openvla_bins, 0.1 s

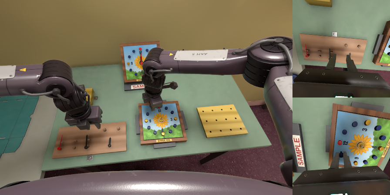R 31 45 695, 0 55 83, 31 79 -53, 13. L -216 117 582, 0 55 83, 99 -9 5, 32. Base. Head 0 56. Camera 660, 0 -56 -83

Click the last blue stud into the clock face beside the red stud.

128 129 130 128 128 128 0 128 128 128 128 128 128 74 128 128 128 128 128
